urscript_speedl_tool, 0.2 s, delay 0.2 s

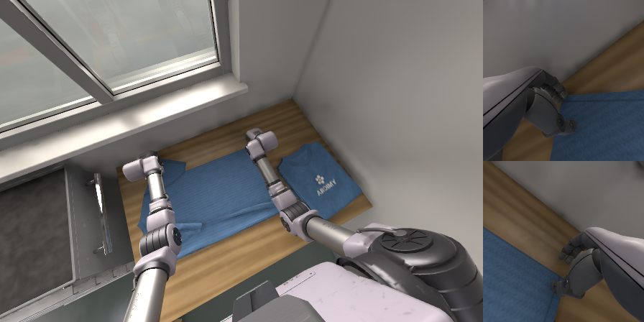R 54 800 414, 0 100 1, -40 -1 92, 44, tips 15 18 124, 23 76 126, 5 76 125, -13 77 121, -34 77 109. L -440 799 297, 0 100 0, 40 0 -92, 44, tips 15 -17 125, 23 -76 125, 5 -76 125, -13 -77 122, -34 -77 110. Base. Camera 830, 0 93 36, 100 0 0

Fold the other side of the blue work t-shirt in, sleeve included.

speedl(in_tool([-0.001, -0.048, 0.012, 0.00, 0.00, 0.00]), a=5) # right
rq_move(178) # right
set_thumb([0.000, 0.013, 0.000]) # right
set_index([-0.001, -0.012, -0.005]) # right
set_middle([0.000, -0.011, 0.000]) # right
set_ring([0.001, -0.011, 0.000]) # right
set_little([0.003, -0.015, 0.000]) # right
speedl(in_tool([0.010, -0.015, 0.015, 0.00, 0.00, 0.00]), a=5) # left
rq_move(176) # left
set_thumb([0.000, -0.018, 0.000]) # left
set_index([-0.001, 0.011, 0.000]) # left
set_middle([0.000, 0.015, 0.005]) # left
set_ring([0.001, 0.016, 0.000]) # left
set_little([0.002, 0.011, 0.000]) # left
set_base([0.000, 0.000, 0.00])
